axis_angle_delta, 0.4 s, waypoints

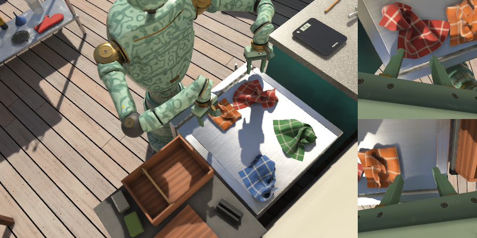R 464 -59 129, 12 -1 -99, 15 -99 3, 58. L 434 261 151, 17 -17 -97, -52 -85 6, 50. Base. Camera 901 -427 1177, -43 23 -87, 63 77 -10

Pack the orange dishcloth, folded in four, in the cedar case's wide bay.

right position: -0.8 4.7 -4.8; rotation: 0.11 0.63 -0.77 6.7
left position: 0.0 2.0 0.0; rotation: 0.45 -0.09 -0.89 9.0
base: 0.0 0.0 0.0
